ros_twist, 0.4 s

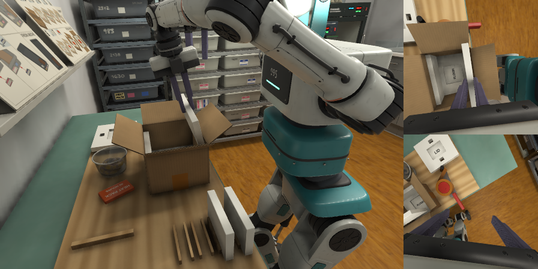R 329 -391 328, 0 0 -100, -50 -87 0, 128. L 392 -55 241, -20 -10 -98, -97 -15 21, 18. Base. Camera 401 632 488, -7 -89 -45, -100 9 -3

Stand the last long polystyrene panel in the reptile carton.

right_twist: {linear: {x: 0.000, y: 0.000, z: 0.000}, angular: {x: 0.00, y: 0.00, z: 0.00}}
right_gripper: {position: 0.128}
left_twist: {linear: {x: 0.000, y: 0.000, z: -0.048}, angular: {x: 0.12, y: 0.02, z: 0.00}}
left_gripper: {position: 0.012}
cmd_vel: {linear: {x: 0.000, y: 0.000}, angular: {z: 0.000}}
